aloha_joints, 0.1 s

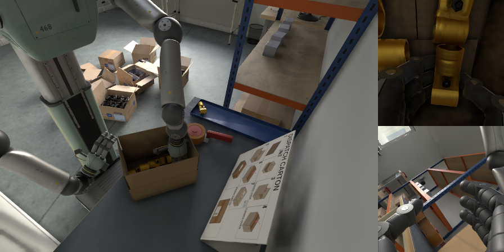R joints 19 27 -83 49 -37 94 11, 268 -50 95, -4 89 46, 43 -40 81, 50, tips 0 -34 145, 23 33 146, 0 33 147, -23 33 147. L joints 76 -1 -125 54 -62 9 114, 539 74 36, -10 11 -99, -80 58 14, 27, tips 0 30 145, 23 -14 147, 0 -14 147, -23 -11 147. Torso joints 876. Base. Camera 860 -329 776, -38 58 -72, 82 58 4
[1.319, -0.010, -2.178, 0.938, -1.077, 0.152, 1.987, 0.21, 0.000, 0.030, 0.145, 0.023, -0.014, 0.147, 0.000, -0.014, 0.147, -0.023, -0.011, 0.147, 0.340, 0.464, -1.451, 0.862, -0.652, 1.645, 0.193, 0.40, 0.000, -0.034, 0.145, 0.023, 0.033, 0.146, 0.000, 0.033, 0.147, -0.023, 0.033, 0.147, 0.876, 0.000, 0.000, 0.000]

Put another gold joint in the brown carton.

[1.320, -0.008, -2.178, 0.940, -1.078, 0.152, 1.987, 0.22, 0.000, 0.031, 0.144, 0.023, -0.013, 0.146, 0.000, -0.015, 0.146, -0.023, -0.012, 0.147, 0.340, 0.464, -1.451, 0.862, -0.652, 1.645, 0.193, 0.40, 0.000, -0.035, 0.145, 0.023, 0.034, 0.146, 0.000, 0.034, 0.147, -0.023, 0.033, 0.146, 0.876, 0.000, 0.000, 0.000]
